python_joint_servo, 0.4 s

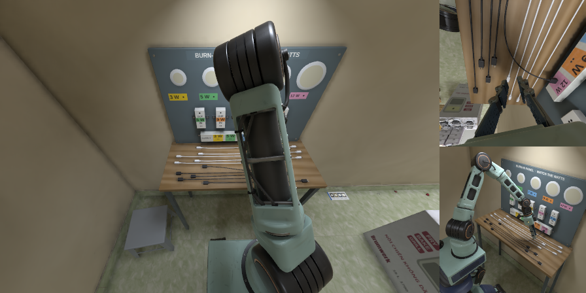R joints -27 35 -46 117 19 23 36, 501 -168 105, 18 -33 -93, 88 47 1, 26. Torso joints 307. Base. Camera 0 133 683, 69 -1 -72, -2 -100 0
arm.servo_j([-0.471, 0.615, -0.798, 2.040, 0.330, 0.409, 0.625])
arm.gripper.move(0.026)
torso.move(0.307)
base.move(0.000, 0.000, 0.000)

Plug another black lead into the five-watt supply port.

arm.servo_j([-0.573, 0.723, -0.901, 2.051, 0.409, 0.488, 0.888])
